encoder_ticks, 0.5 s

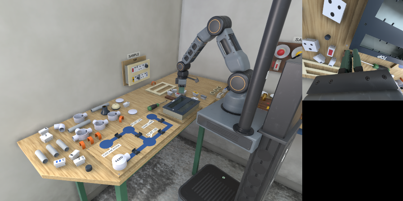R joints 0 30 118 -1 33 -40, 460 -3 95, 1 -1 -100, -65 76 -1, 8. Torso joints 577. Base. Camera -288 922 626, 68 -57 -46, -65 -76 0
2051,2384,3386,2040,2418,1590,8,577,0,0,2048

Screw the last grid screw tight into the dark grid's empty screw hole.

2061,2338,3475,2041,2378,1111,0,577,0,0,2048
